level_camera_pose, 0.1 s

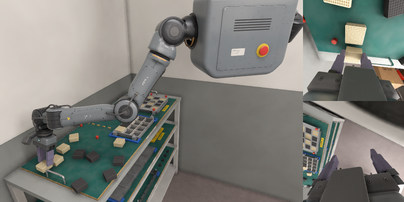R 389 257 1376, 0 100 0, 98 0 18, 94. L -485 594 696, -11 98 -19, 88 0 -47, 46. Base. Camera 656, -1 41 91, 100 3 0
R597564594500600500598500518094 L379649424489598481588500453046 B500500500

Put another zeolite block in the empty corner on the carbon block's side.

L382642427490598481588500453040
